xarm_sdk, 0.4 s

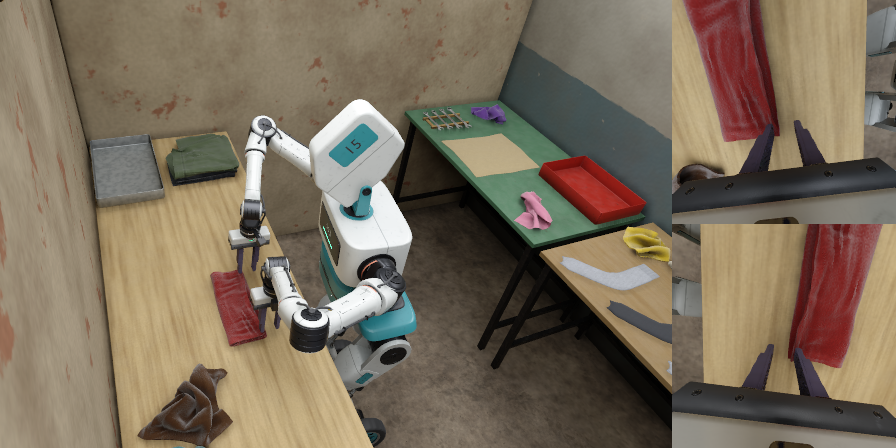R 374 -152 837, 7 1 -100, 99 12 7, 38. L 343 106 836, 6 1 -100, -99 -12 -6, 38. Base. Camera 550 1067 2134, -28 -70 -66, -96 27 11
right.set_servo_cartesian([374.4, -151.6, 836.7, 176.2, 0.0, 96.7])
right.set_gripper_position(253)
left.set_servo_cartesian([342.8, 106.4, 836.4, -176.5, 0.0, -83.1])
left.set_gripper_position(250)
base.move(0.0, 0.0, 0.0)

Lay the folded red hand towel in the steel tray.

right.set_servo_cartesian([374.4, -151.4, 853.4, 176.9, 0.0, 96.6])
right.set_gripper_position(333)
left.set_servo_cartesian([343.8, 106.6, 853.3, -176.9, 0.1, -83.1])
left.set_gripper_position(330)
base.move(0.0, 0.1, 0.0)
